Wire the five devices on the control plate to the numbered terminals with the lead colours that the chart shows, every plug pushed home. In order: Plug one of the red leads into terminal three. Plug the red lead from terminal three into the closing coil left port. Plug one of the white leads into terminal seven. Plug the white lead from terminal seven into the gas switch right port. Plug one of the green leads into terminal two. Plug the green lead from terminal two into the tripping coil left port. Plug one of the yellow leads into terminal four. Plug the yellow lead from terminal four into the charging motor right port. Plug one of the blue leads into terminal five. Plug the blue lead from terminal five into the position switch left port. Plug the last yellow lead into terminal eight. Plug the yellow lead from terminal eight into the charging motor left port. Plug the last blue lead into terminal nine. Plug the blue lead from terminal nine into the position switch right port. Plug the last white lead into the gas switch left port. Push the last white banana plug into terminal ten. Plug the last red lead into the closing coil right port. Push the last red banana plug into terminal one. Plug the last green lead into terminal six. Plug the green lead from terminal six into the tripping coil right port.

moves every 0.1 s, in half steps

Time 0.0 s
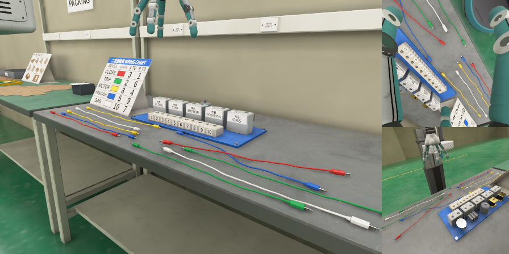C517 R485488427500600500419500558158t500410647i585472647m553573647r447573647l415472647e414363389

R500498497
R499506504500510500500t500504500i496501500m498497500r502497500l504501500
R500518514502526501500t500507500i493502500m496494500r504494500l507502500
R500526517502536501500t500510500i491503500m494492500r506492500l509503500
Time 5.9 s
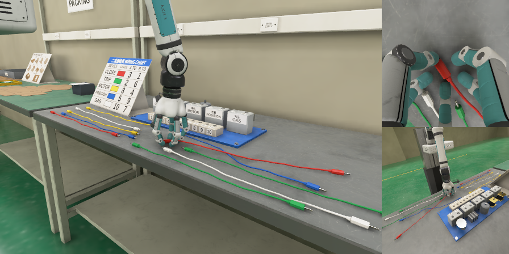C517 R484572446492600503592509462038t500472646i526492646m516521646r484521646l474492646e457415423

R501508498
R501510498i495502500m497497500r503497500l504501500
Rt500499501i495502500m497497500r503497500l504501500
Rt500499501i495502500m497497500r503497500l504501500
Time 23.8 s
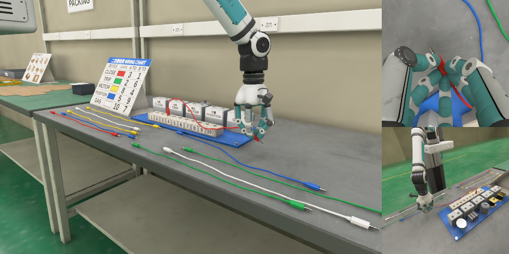C517 R549557428506600496431507572011t500475645i511496646m506506645r495505644l490497647e471431404

R471442533511506505500
R458444549515506510500
R446450562518506513500
R442454571518506516500
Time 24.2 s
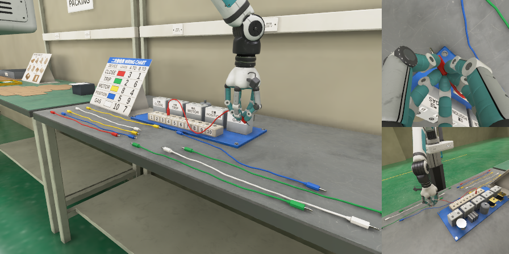C517 R539546439498600507434494575011t500475645i511496646m506506645r496505644l490497647e467420406

R437460575518506516500
R435464577520506517500
R435468577520506517500
R436470579520504517500
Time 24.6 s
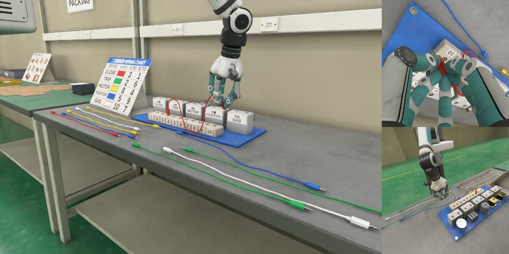C517 R526539456488597521439476576011t500475645i511496646m506506645r496505644l490497647e463413410

R436474579520504517500
R436476579522504518500
R436478579522504518500
R436478582520504517500
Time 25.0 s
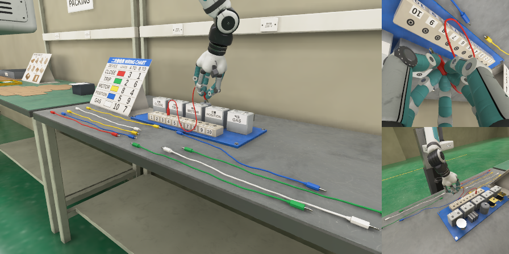C517 R512534474477591535445458572011t500475645i511496646m506506645r496505644l490497647e459410414

R437480581520504517500
R437482581522504518500
R437484581522504518500
R436486582521502515500
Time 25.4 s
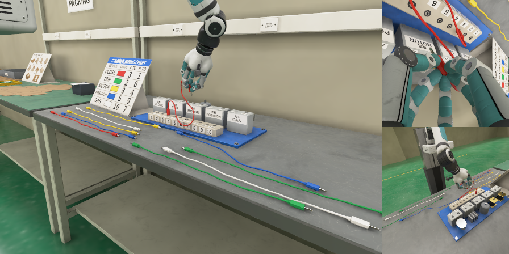C517 R498530493467581548453442567011t500475645i511496646m506506645r496505644l490497647e456411420

R436488582521502515500
R436488582520502517500
R438490583520502517500
R440492585521502515500
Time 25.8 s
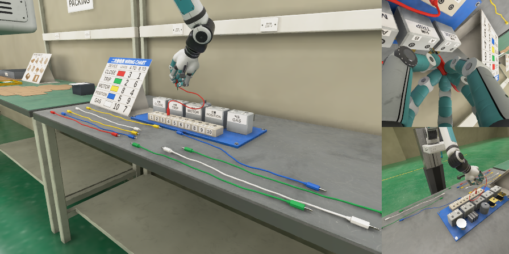C517 R485528511459569559462428558011t500475645i511496646m506506645r495505644l490497647e453414426

R440496585521504515500
R440498585521504515500
R441502586521502515500
R445506584521502515500
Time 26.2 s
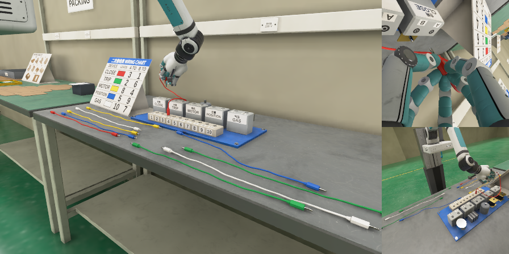C517 R472528531453555569471416547011t500475645i511496646m506506645r496505644l490497647e449421434

R451516578521504512500
R460526570519504511500
R474538550516504509500
R487546532511504505500
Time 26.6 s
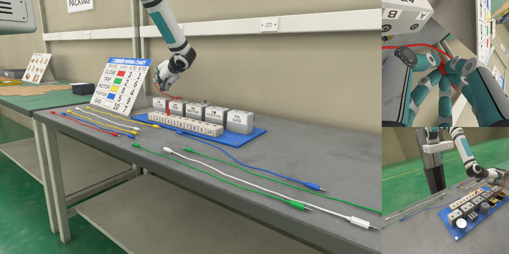C517 R464534545451543576479410537011t500475645i511496646m506506645r496505644l490497647e447434441

R495542514
R499532502
R501518498
hold
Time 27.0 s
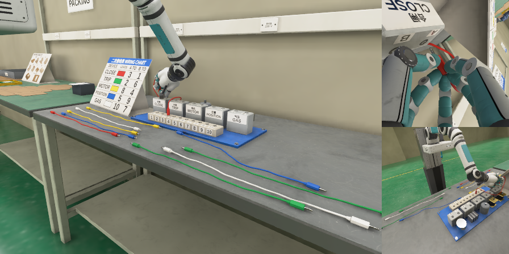C517 R464541546452541577480409536011t500475645i511496646m506506645r495505644l490496647e447443442

hold
hold
hold
hold
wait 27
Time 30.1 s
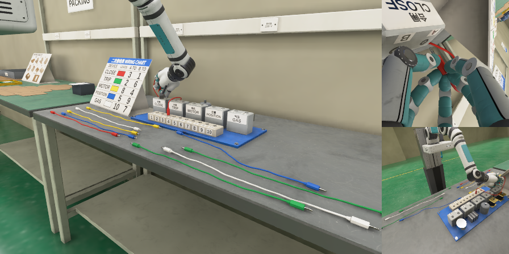C517 R464541546452542577479409536011t500475645i511496646m506506645r495505644l490496647e447443442

hold
hold
hold
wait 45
R502504497
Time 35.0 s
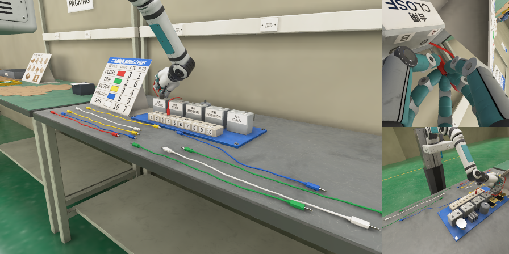C517 R464541546452542577479409536011t500475645i511496646m506506645r495505644l490496647e447443442

R503512495501500498500
R502514494
R501510496
R500508497
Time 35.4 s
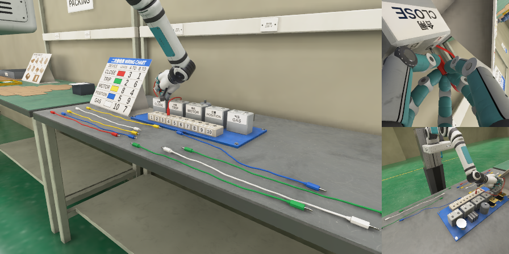C517 R465543546452542577479409536011t500475645i511496646m506506645r495505644l490496647e447445442

R500512497
R500512497
hold
hold
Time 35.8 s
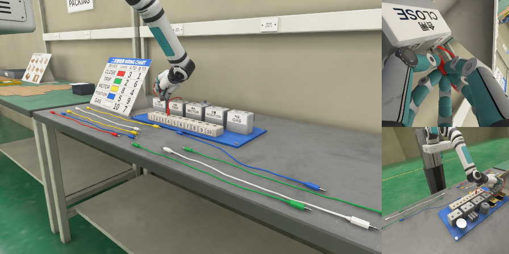C517 R465543546453543577478410537010t500475646i511496646m506506645r495505644l490497647e447446443

R500494497
R500480497502500501500
R500478497
hold
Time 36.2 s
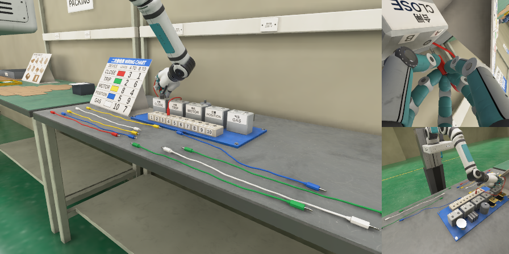C517 R465541546453543577478410537010t500475646i511496646m506506645r495505644l490496647e447443442

hold
R500496497
R500496497501500498500
R498498503493498493500
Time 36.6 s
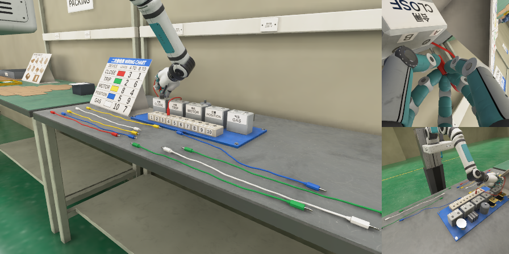C517 R465541546453543577477410537010t500475646i511496646m506506645r495505644l490496647e447442442

R495498507485498487500
R493500507482498487500
R494504505485500490500
R496506502490500493500
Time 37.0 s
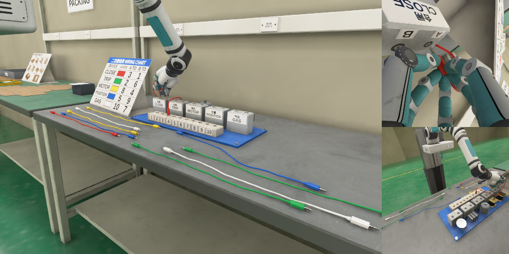C517 R464542548457556571470417547010t500475646i511496646m506506645r495505644l490496647e444438444

R500508497
R502508497
R501508496
R500508497
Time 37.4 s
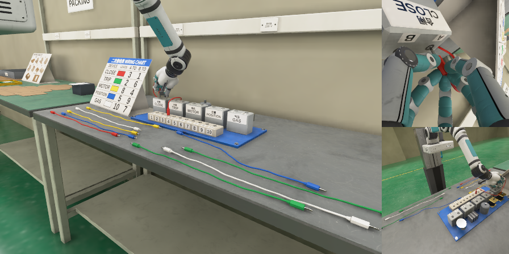C517 R464543548457557570469418547011t500476646i511497646m506506645r495506644l490497647e444439445

hold
hold
R500500497502500501500
R501494496503500502500
R502494494
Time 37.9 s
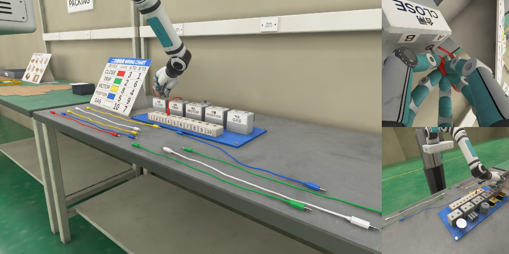C517 R464543548456556571470417547011t500475646i511496646m506506645r495505644l490497647e444439444

R501494491503500502500
R501498491
R499504494
R500508497
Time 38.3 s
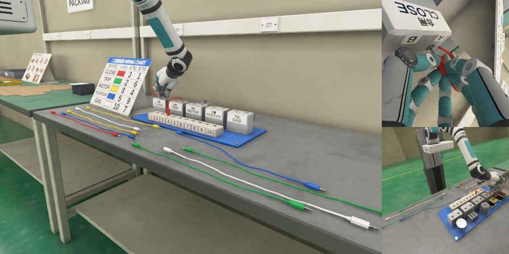C517 R464543547456554571471416546011t500475646i511496646m506506645r495505644l490497647e444439444

R500508497
hold
R500502497
hold
R500502497
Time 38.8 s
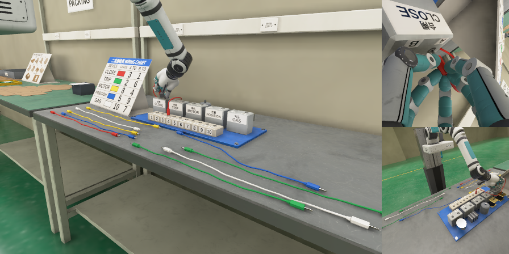C517 R464544547456554571471416546011t500475646i511496646m506506645r495506644l490497647e444441444

R500502497498500499500
R501502496492502497500
R503500492483502493500
R503500492475502487500
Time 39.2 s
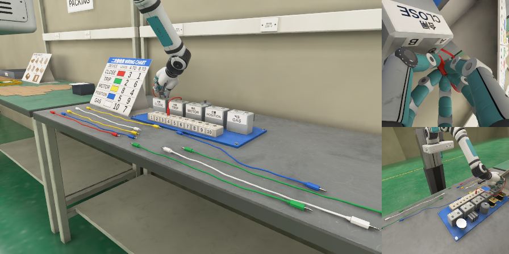C517 R464544547458561567468421552007t500481643i511496646m506505644r495505644l490497647e443439445

R504500491470500481500
R499498494468500480500t500510494i466511472
R498498499470500481500t500506497m481478476l535512471
R500500497476500485500i466512472
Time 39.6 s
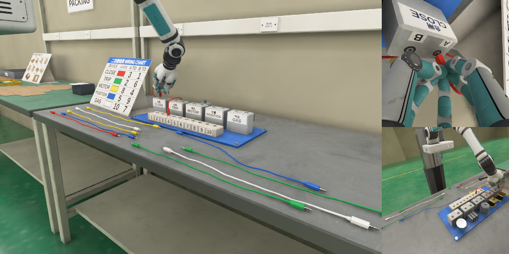C517 R464545547468579552458439567000t500490638i511496647m506503644r496503643l490496647e439432447

R502502494486500492500r518478476
R503510492498500499500t500506497i465512471m480478476l535512470
R501516491505500503500m480477476r519477476l536512470
R500524493507500505500
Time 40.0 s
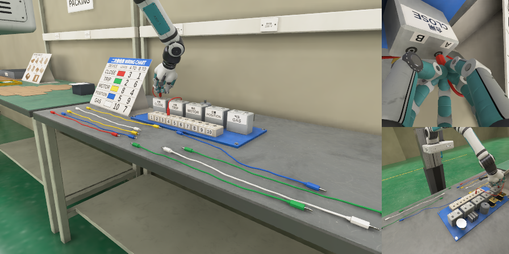C517 R465545546468579552458439567000t500491638i511496647m506504644r496503644l490497647e438433447

R499530494m480476475l536512469
R499526494502500501500t500506496i464512470l537512468
R497524493r519476474
hold
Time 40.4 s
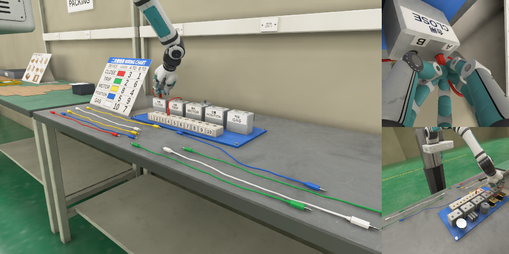C517 R465546546467577554459437566000t500491638i511497647m506504644r496504644l490497648e439435447

hold
R498510496t500504498i467510474m481479478r517479478l533511473
R498498499t500498502i482505486m491491490r508491490l518505486
R498496499t500491507i501499497m502507500r497507500l498499496
R500496497t500488508i508497499m506513502r492513502l490497499
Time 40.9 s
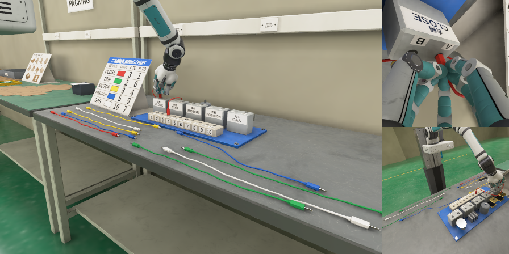C517 R464546546467578553459437566001t500489640i512496647m506504644r495504643l489496647e439434447

R501492496t500488508i509497500m507515504r491515504l490497500
R502488497t500494504i508497501m507514503r492514504l491497501
R503486492t500499501i503499501m503505501r497505502l497499501
R505482489t500500499i501500500r500501500l498499500
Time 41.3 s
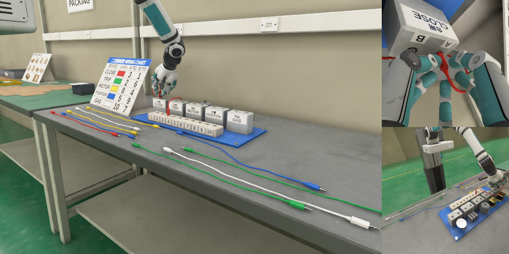C517 R465545546467578553459437566030t500478648i521493647m513519647r486519647l479494646e439432447

R509468484t500497499i504499500m502501500r499502499l496499500
R509456477498500499500t500494499i505498500m503503500r498503499l495498500
R510444463492502494500t500495500
R508438447485500487500
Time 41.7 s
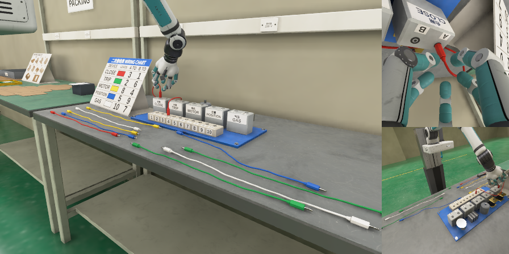C517 R467536541469580552458440568037t500473646i525492647m516521647r485521646l475492647e439422444

R499440426477498481500
R485452408472498480500
R471470400470496481500
R463490397470494481500
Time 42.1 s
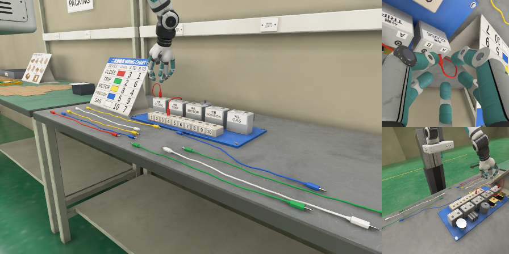C517 R464527523481591536450459577038t500473647i526491647m516522647r484522646l474492647e433402438

R457510398471492482500
R456524400471490482500
R454538406471488482500
R454550413473484483500
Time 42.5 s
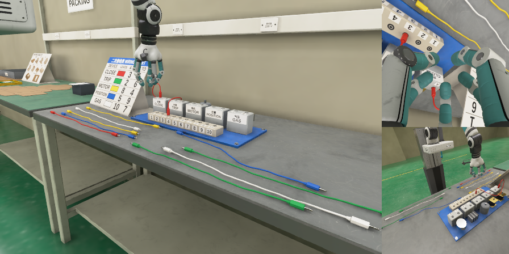C517 R456532502492598516441482579038t500473647i526491647m516522647r484522646l474492647e425392435

R455566421476482485500
R463576432478482487500
R470580449482482487500
R480578466487484488500
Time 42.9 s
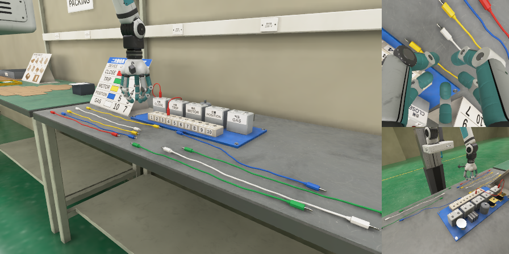C517 R448547487501600500430501571038t500473647i526491647m516522647r484522646l474492647e423397441

R488570479491486491500
R494554488495490494500
R499530494498494496500
hold
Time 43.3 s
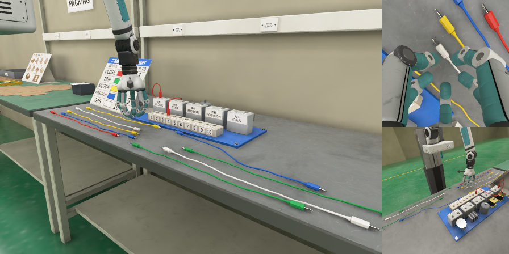C517 R446559485506600495425508566038t500473647i526491647m516522647r484522646l474492647e423406446

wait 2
R500498497
hold
R501498496
hold
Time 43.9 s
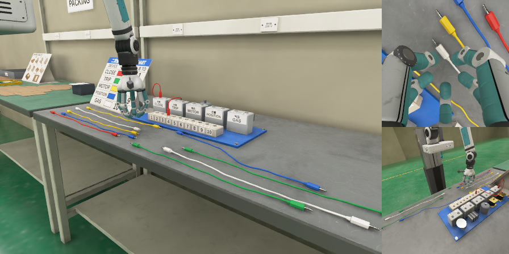C517 R446559484506600495425508565038t500473647i526491647m516522647r484522646l474492647e422406446

R502500497
hold
hold
hold
R505526493
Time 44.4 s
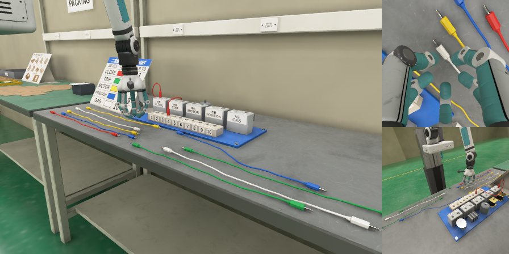C517 R446560484506600495425508565038t500473647i526491647m516522647r484522646l474492647e423406446

R509552491497500500500
R506556492
R502544497
R500528497
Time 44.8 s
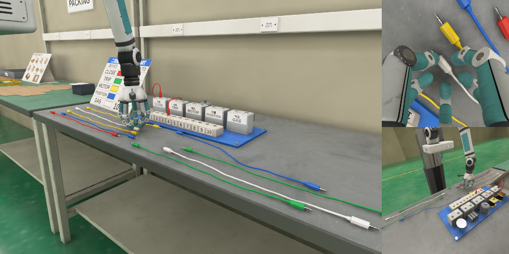C517 R448570484506600493425509565038t500473647i526491647m516522647r484522646l474492647e425415450

R500516497t500502500i498501500m498498500r501499500l502501500
R501508498t500501500i495502500m497496500r502496500l505502500
R500508497t500501500i495502500m497496500
R498508499i495502500m497495500r503496500l505502500
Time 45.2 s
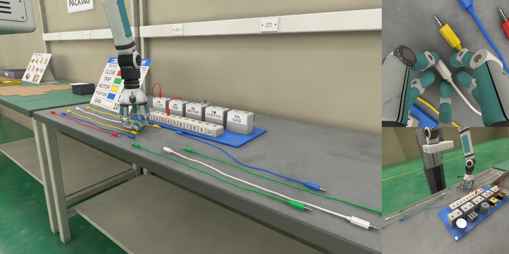C517 R448572483506600494425509565035t500472647i522493647m515520647r486519646l478493647e425417450

Ri495502500m496495500r503496500l505502500
Rt500501500i495502500r503496500l505502500
Ri494502500m495495499r503496500l506501500
R502508497i494502500m495494499r503496500l506501500
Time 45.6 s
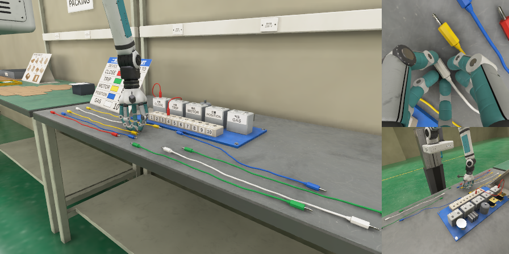C517 R447572484506600494425509565031t500471647i517495647m514517648r489515647l483495647e425417450

R502506497i494502500m495494499r503496500l506502500
R500504497i494502499m496495499r503496500l506502499
Ri498501499r500500499l506502499
R498502496t500506498i491503495m495494496r505493496l508503495
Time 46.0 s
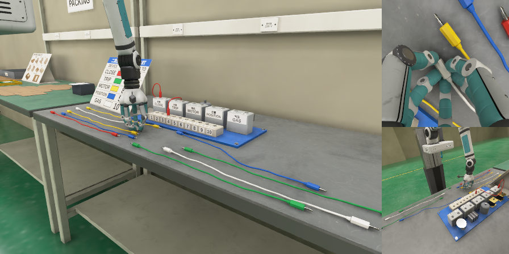C517 R448572484507600493425509565024t500471647i513496648m509513647r491513647l488496648e425417450

R500500497t500516493i478507485m488483487r513483487l521507485
R500494497t500524487i468510474m481474476r519474476l531510474
R500488497t500526485i467510471m481473474r520473474l532510472
R500476497i467510472m481475475r519474475
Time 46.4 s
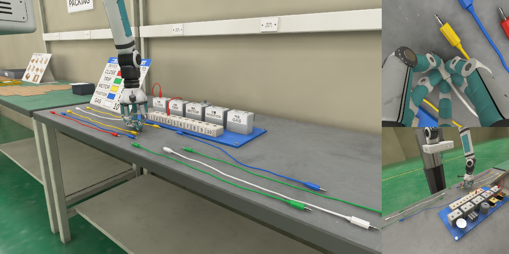C517 R448571484507600493425509565014t500479644i511496647m508509645r492509645l490496646e425415450

R500464497t500517491i466511471l533511472
R500450497t500517490i468511472l532511472
R500446497
R500464497m480477477r519477477
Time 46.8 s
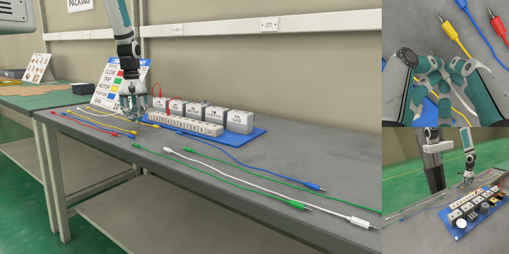C517 R447562483506600494425509565014t500479644i511496646m508509645r492509645l490496646e424408447

R501486498
hold
hold
hold
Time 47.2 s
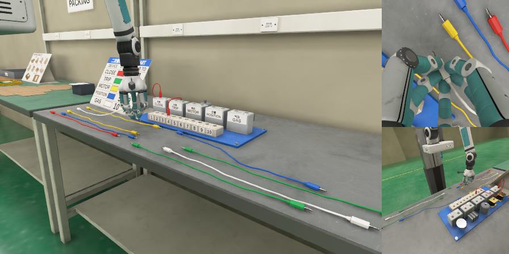C517 R448560484506600494425509565014t500479644i511496646m508509645r492509645l490496646e423407446

R508478489502504504500
R521458481503510507500i467511471m480478477r520478477
R539452469502518514500
R551462460503526520500
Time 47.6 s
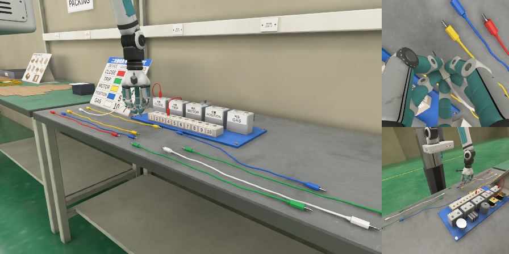C517 R452554480501600495430504571014t500479644i511496646m508509645r492509645l490496646e427401441

R557470457505528523500
R559476459508528523500
R560480461511526523500
R558484463514526522500
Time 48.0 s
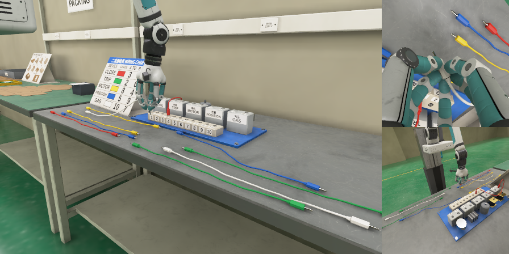C517 R464548472483599502446489584014t500479644i511496646m508509645r492509645l489496646e439399431

R558486467518526520500
R560486471520524517500t500516491i467512471m479478477r521478477l533511471
R561484480524524515500
R561482487527522514500
